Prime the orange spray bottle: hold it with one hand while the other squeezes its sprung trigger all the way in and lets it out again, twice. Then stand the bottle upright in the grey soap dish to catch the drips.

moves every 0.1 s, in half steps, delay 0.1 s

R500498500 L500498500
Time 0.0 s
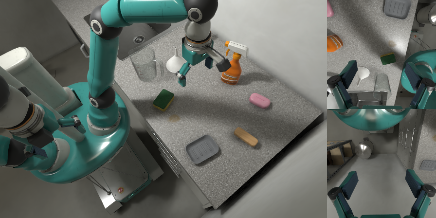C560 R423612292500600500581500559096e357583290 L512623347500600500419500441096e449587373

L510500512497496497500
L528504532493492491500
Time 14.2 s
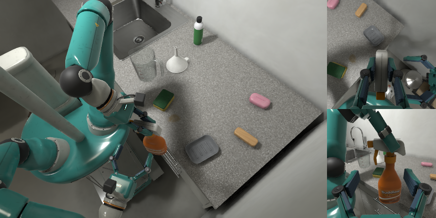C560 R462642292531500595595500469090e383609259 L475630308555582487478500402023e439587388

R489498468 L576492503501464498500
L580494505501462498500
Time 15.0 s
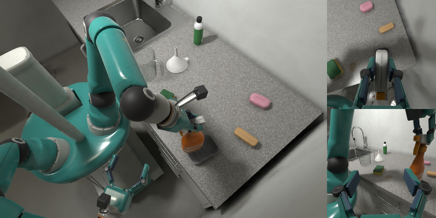C560 R460642286531500595595500469090e382611255 L511630309553583519534501406023e446585364

R497496501 L533518502500480500500
L514526503500488500500
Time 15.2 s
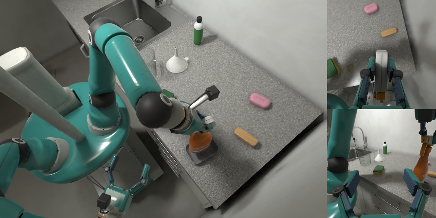C560 R460642286531500595595500469090e382611255 L516632309551582525543501410023e450587359

L501516503
L497502501
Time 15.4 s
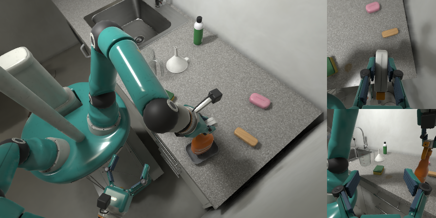C560 R460642286531500595595500469090e382611255 L518635310550582526546501411023e452587357

hold
hold
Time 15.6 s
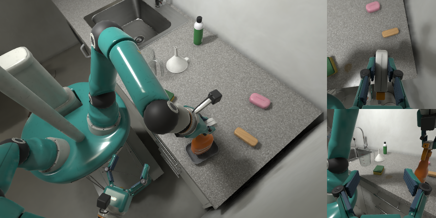C560 R460642286531500595595500469090e382611255 L517636310550582526546501411023e452587356

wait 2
L497492503
hold
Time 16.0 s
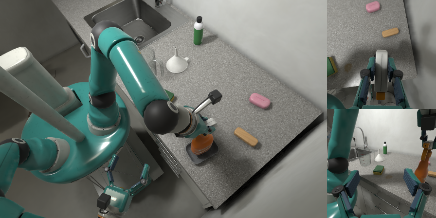C560 R460642286531500595595500469090e382611255 L517636310550582526546501411023e452587356

L495492502
hold
